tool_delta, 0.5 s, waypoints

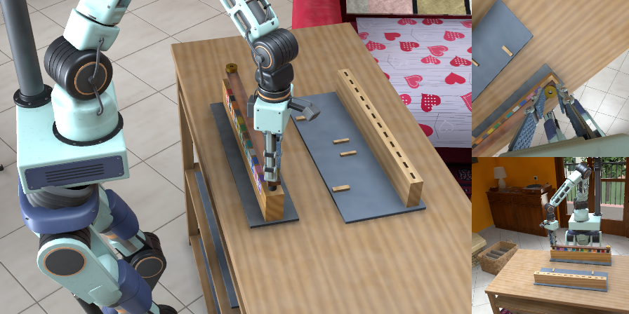R 65 1023 1215, 0 100 -1, -25 -1 -97, 27. Base. Camera 1169, -1 63 77, 100 1 0

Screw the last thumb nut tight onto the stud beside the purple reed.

R500500499500500502525
